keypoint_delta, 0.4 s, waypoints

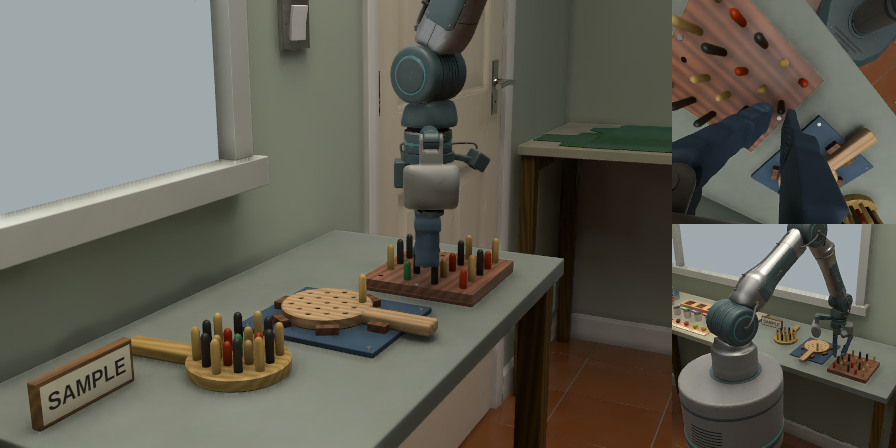R 119 321 1076, 0 100 0, -7 0 -100, 16. Base. Camera 1200, 0 25 97, 100 2 0

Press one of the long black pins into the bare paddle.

R500524503501501500501501500 B500500500
